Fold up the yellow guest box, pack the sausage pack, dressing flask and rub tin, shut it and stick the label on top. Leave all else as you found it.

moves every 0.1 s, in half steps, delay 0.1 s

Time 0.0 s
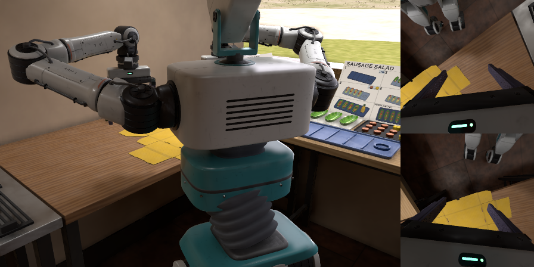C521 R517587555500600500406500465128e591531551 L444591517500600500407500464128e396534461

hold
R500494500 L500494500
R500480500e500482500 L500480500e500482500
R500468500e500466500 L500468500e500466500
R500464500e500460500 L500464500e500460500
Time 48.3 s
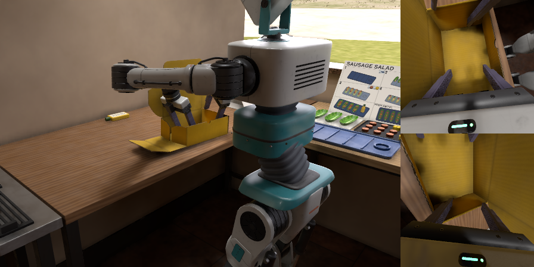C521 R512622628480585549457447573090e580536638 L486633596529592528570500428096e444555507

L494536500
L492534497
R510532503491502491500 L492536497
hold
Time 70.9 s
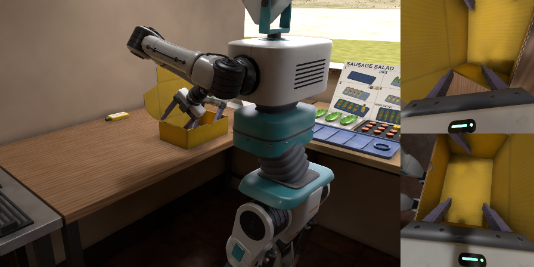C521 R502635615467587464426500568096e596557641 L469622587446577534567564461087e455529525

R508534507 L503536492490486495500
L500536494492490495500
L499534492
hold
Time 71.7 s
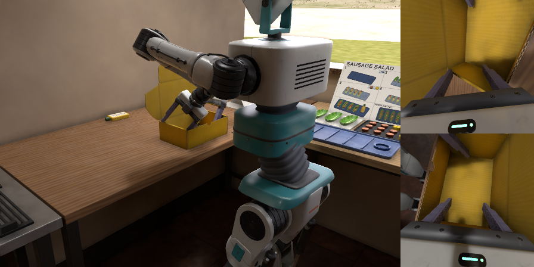C521 R502636615468588465426500568096e596557641 L469624586442577528568564465092e458531529

L504502496488490477510
R506528504 L512472501484484467504
R502498494509502491500 L522454502485490463500
R501460482513504487500 L526446500489500465500
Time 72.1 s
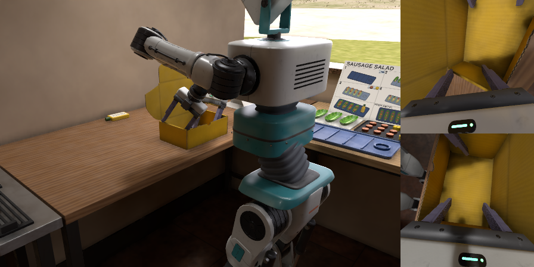C521 R502636615468588465426500568096e596557641 L470621586450584520577554466093e457529527

R501416480 L519454487494504469500
R509392491 L506460474498504474500
R514398499500508498500e524446502 L483458455499502482500
R518412503500516496500e526448500 L461454437499498488500
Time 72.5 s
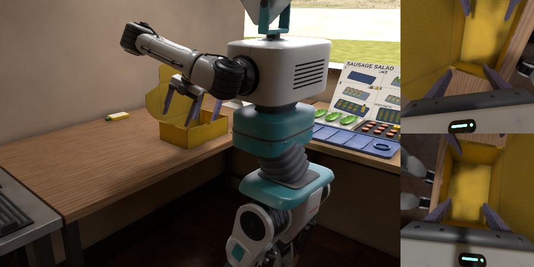C521 R504618612472592471428500570096e597544642 L474610582472595516587532462096e449524511

R525430510498526496500e536460499 L454464420501494490500
R533448518498534496460 L455476410501492492500
R542464529498538494460 L457484409501494492500
R550476534498538494460 L459490407499494492532e489512381
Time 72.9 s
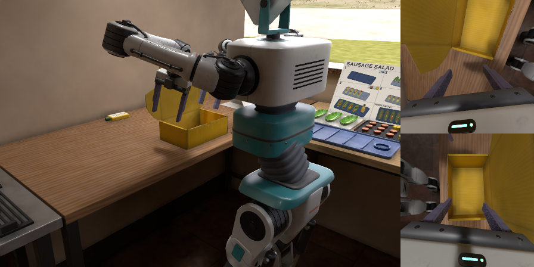C521 R509604614470592476442502582096e603538642 L465602567478596517590527465096e444523492

R551486536498538494500 L459492405499494492500e501514382
R553492538500538494500 L459490407498494494500
R555492538500536494460 L457490407501492492500
R555492538500536494460 L457490405501492492500
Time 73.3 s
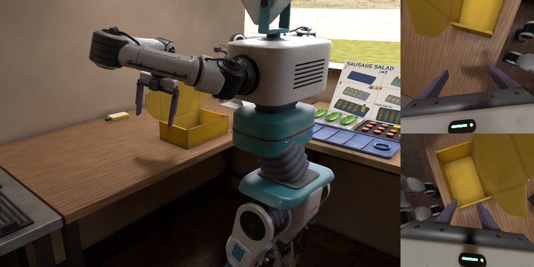C521 R521600623468594486472504596056e620536640 L455599544484597517593521470128e444530458

R553492538500538494460 L457490405499494492500
R555492536498538494464 L457490407498494494500
R555492538498538494500 L457490407498494494500
R555490538500538494500 L457490405499494492500
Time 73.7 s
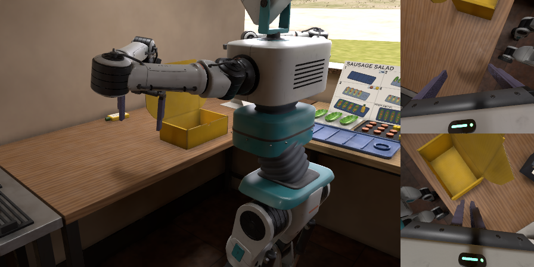C521 R534598631468595495500506600016e631538636 L446597524489598517595515474128e454543435

R555490538500538494500 L455488404499492492500
R555492538500538494500 L455490406499492492500
R555492538498538494500 L455488406499494492500e543544461
R555490538498538494500 L455488404499494492500e536540473
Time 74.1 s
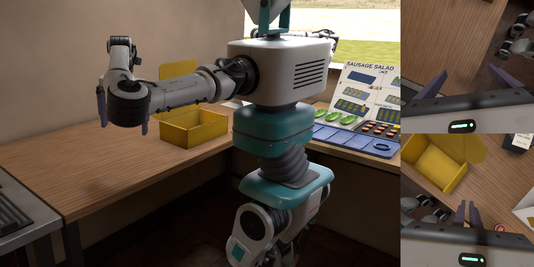C521 R546596640472596503529505595012e640540632 L437594503495598518597509479128e465553423

R557490538500538494500 L455488404498492494500e532532478
R557492536500536494500 L455490404498492494500e527520482
R557492536500536494500 L457490405499494492500e523502484
R557490538500538494500 L459490411497494492500e519484483
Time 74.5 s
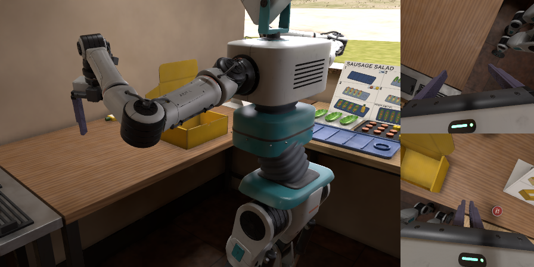C521 R558594648477597510555504583012e647542628 L427592483500598519599503483128e472559418

R557492538498538494500 L474492444e509482491
R557492538498538494500 L489496481
R557490536500538494500
R554492532500536494500
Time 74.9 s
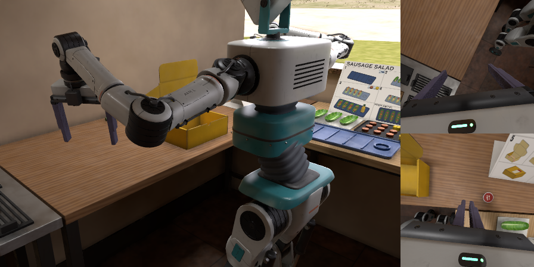C521 R569592655484598514574503567012e651543626 L423591473503598519599500485128e473557417

R533496520500522496500
R512498507 L500500500500500500500
hold
R498500500500500498500
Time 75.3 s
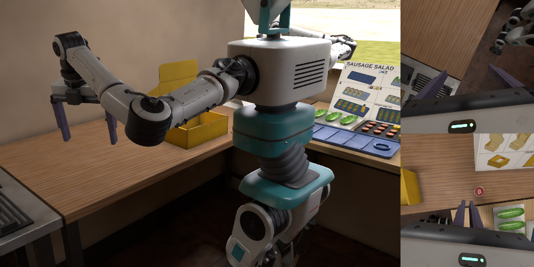C521 R577590660489598517585501553012e653544624 L423590473502598518599500485128e473556417

hold
R500502500
hold
hold
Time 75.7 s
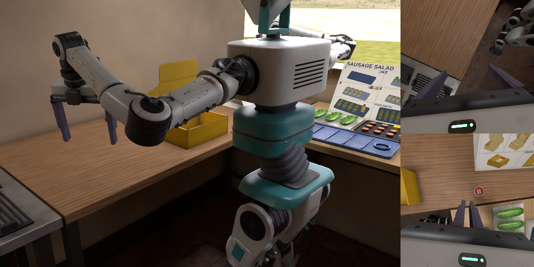C521 R577591660490598517585500553012e652544625 L423590473502598518599500485128e473556417

R500500498 L500500498
R504498496 L500498496
hold
hold
hold
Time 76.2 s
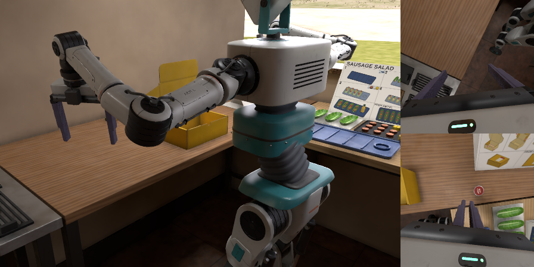C521 R577590659489598517585500553012e653544624 L423590473502598518599500485128e473556417

B501500501
B508500507
B522500519
R496502504 B538501532
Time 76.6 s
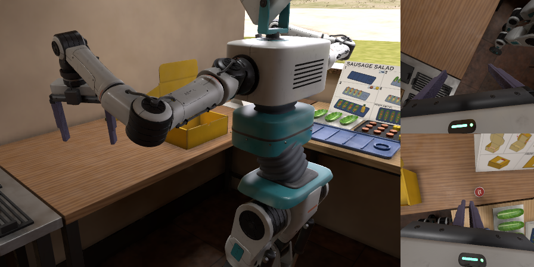C521 R571590662489598517583500555012e647545629 L422590471502598518599501488128e473556417

L496502502 B550502542
R494502502 B555502547
B555502548
B550502543
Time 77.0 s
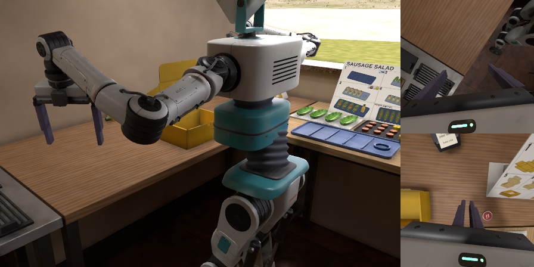C521 R533590677487598515575500566012e613544654 L412590467499598518600500502128e470557421

B540502535
B526501523
L502500498
R508498499 L502498500
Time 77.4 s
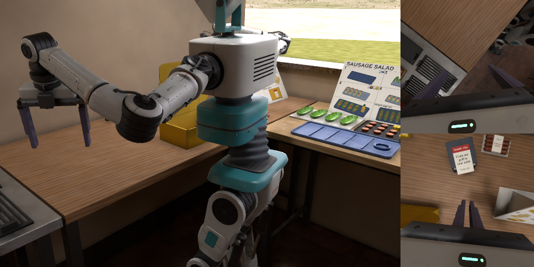C521 R511591682486598514570500571012e594544666 L406590464498598518600500509128e468557422

hold
hold
hold
hold
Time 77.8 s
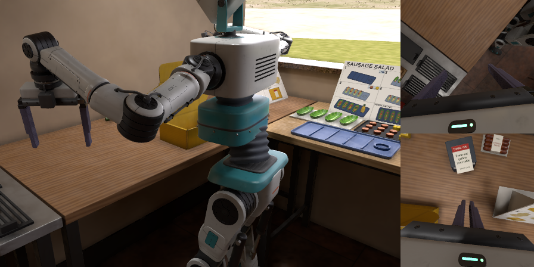C521 R514590682486598514570500571012e595544665 L406590465498598518600500509128e468556422

hold
R475514540508506505500
R448526580517514509500
R437532596521516510500
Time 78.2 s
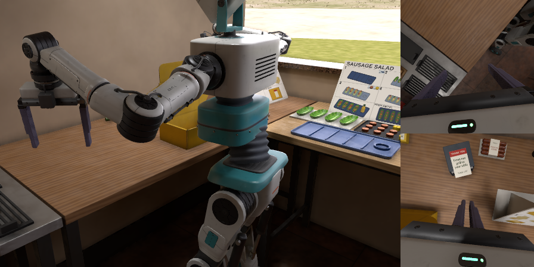C521 R510592688484597518573499569012e594544666 L407590464498598518600500509128e468556422

R437530596521516512500
R437530596521516514500
R437530598521514514500
R437528598523514514500e453494513
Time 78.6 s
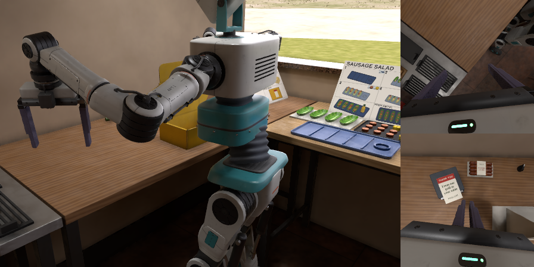C521 R495600711480591536581495558012e582543670 L406590465498598518600500509128e468556422

R437528596523514516500
R437526596521514518500
R439530596521514518500
R437528596521514518500
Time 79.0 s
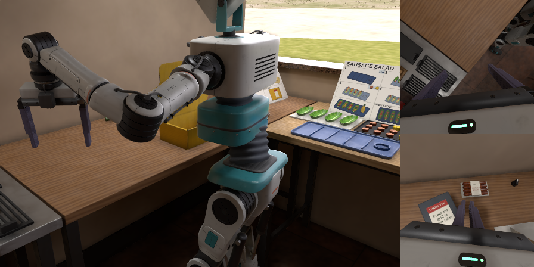C521 R483605729475583549587497549012e572543672 L406590465498598518600500509128e468556422

R439526592521512516500
R450522577515508513500
R462516555509506509500e448510496
R478508532e466504497
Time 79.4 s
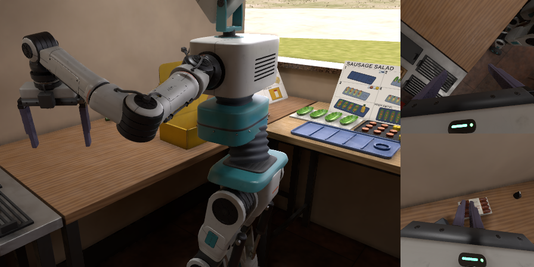C521 R471612748472574561591500542012e555547673 L406590465498598518600500509128e468556422

R489502513504500502500e486502499
R498500504
hold
hold
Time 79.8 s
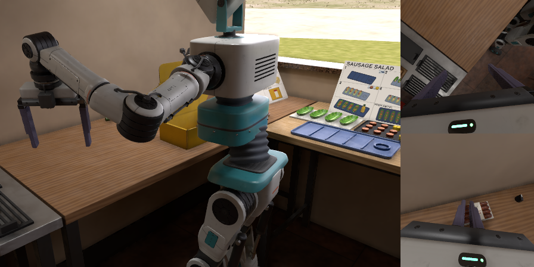C521 R469612750471573562591500542012e553547673 L406590465498598518600500509128e468556422

hold
R485524515498488498497
R470548530496474498496
R465560534496472500500
R470556532498476500500
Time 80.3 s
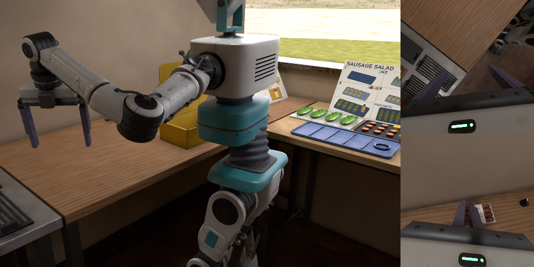C521 R465619754465575557585500552007e546552672 L406590465498598518600500509128e468556422

R480550521500484500500
R489544509502494500500
R496538506
R500530500500500500503
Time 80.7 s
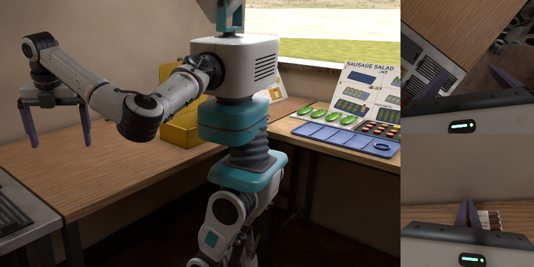C521 R462628758460575553580500560007e539559670 L406590465498598518600500509128e468556422

R511518493500502500503
R519506483500506500503
R532504476498514500503
R540504475496522498497
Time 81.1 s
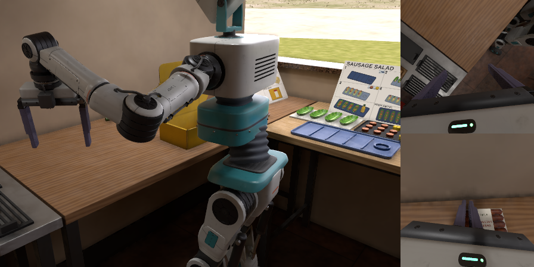C521 R464632755462575554582500557009e544558671 L406590465498598518600500509128e468556422

R548504473494528498500
R552502474494532498500
R556502476494536498500
R552498480492536497500e512480503
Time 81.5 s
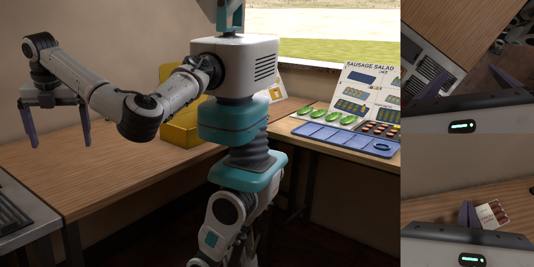C521 R473633750474577558591500541002e550555672 L406590465498598518600500509128e468556422

R529488492494526498500e498484500
R508472505498518500540
R513458513496520500540
R529446520492528499540
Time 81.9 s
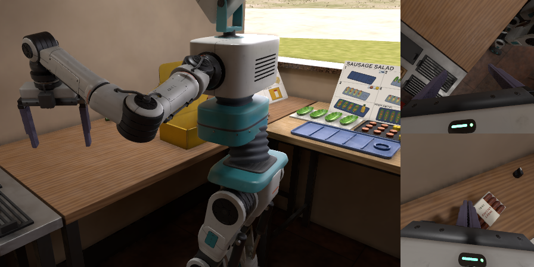C521 R480630748486579560598500522003e551552673 L406590465498598518600500509128e468556422

R540448525490534499540
R546456527492534499540
R540472523494526498540
R527482516496516498540
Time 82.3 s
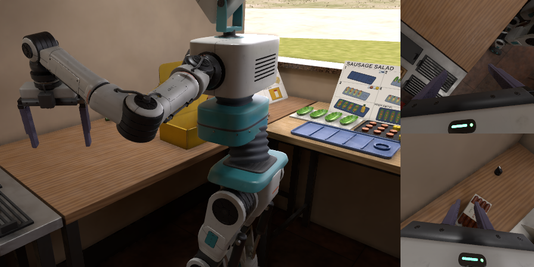C521 R490618754502583556600501496043e547548672 L406590465498598518600500509128e468556422

R513492509498508500540
R504498502500504500540
hold
hold
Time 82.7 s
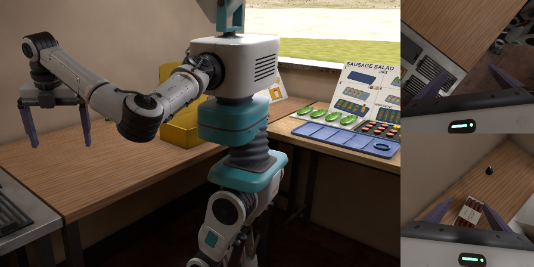C521 R492617755505584554600500490112e546548672 L406590465498598518600500509128e468556422

hold
R505508490500512500500
R511518481500526500500
R512522477500532500500
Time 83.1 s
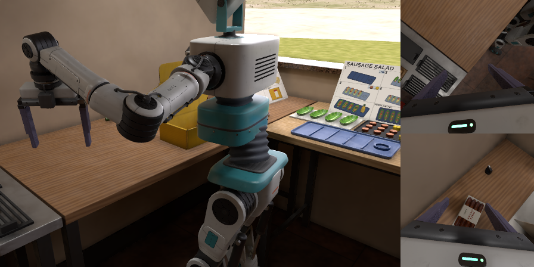C521 R493617755507584554599500487112e546548672 L406590465498598518600500509128e468556422

R512522477500534500500
R512524479500534500500
R511530483500530500500
R507546488500520500500
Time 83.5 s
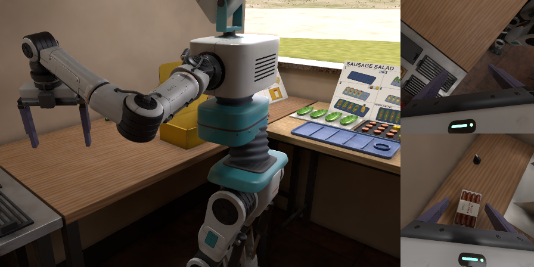C521 R495623750520584551593500462112e540550671 L406590465498598518600500509128e468556422

R503560492
R500552496500502500500
R500536500
R498518500
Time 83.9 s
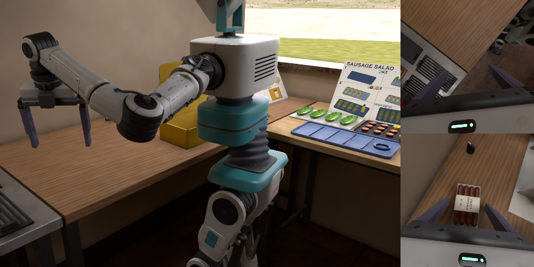C521 R496633748525584549589500454112e535556669 L406590465498598518600500509128e468556422

hold
hold
R502498500500500500460
R502500500500500500460
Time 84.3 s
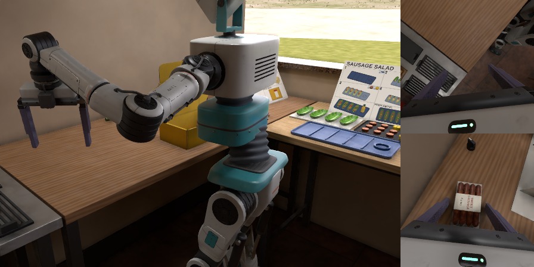C521 R496636748525584549589500454112e534557668 L406590465498598518600500509128e468556422

R500500500500500500460
R500500500500500500460
R500500500500500500490
R500500500500500500490
R500498500500500500490
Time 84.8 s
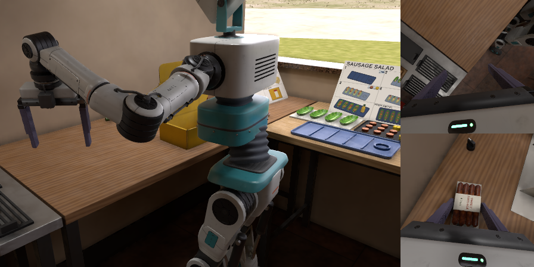C521 R496636748525584549589501454085e534557668 L406590465498598518600500509128e468556422

R500486500
R500468500
R500432500
R498408500
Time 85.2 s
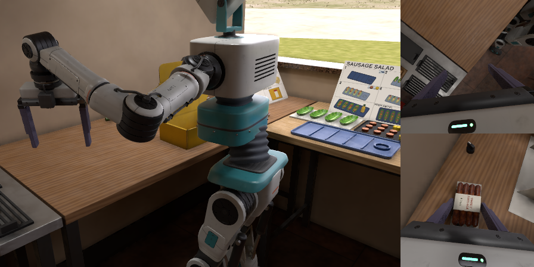C521 R496628748525584549589501454085e537553669 L406590465498598518600500509128e468556422

R500426500
R500462500
R500486500500500498500
hold
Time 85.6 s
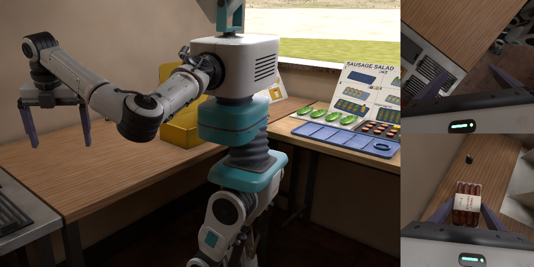C521 R496618748525584548589500454085e538548670 L406590465498598518600500509128e468556422

R500498500
hold
R500494496
R494466471e516472505
R488436441500502500500
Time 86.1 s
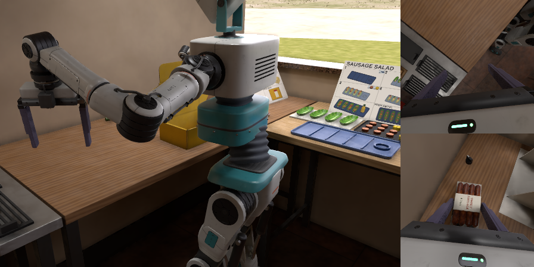C521 R496617747525584549589500454085e540546671 L406590465498598518600500509128e468556422

R486432419
R485444409498502500500
R483454404498504500500
R481458402
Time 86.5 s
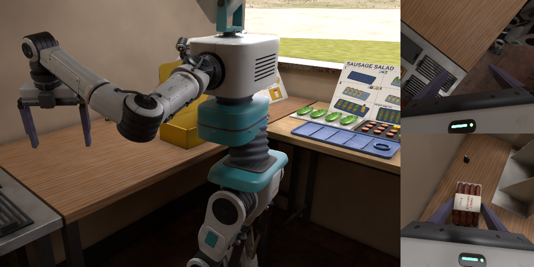C521 R493605732525584549589501454085e546540672 L406590465498598518600500509128e468556422

R481458400
R481458398498502498500
R481460398
R481464406500504500500e479472490
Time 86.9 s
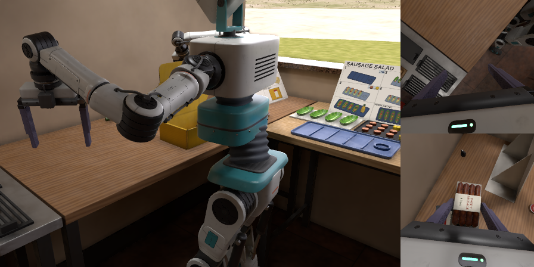C521 R489594708526584548588500452085e546535671 L406590465498598518600500509128e468556422

R488478441e485472491
hold
hold
R500500500
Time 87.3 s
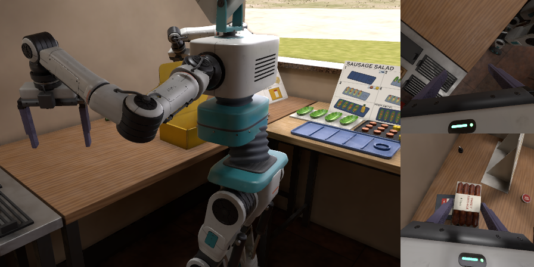C521 R487591698527584548587501451085e544531670 L406590464498598518600500509128e468556422

hold
hold
R498498498
R498498496
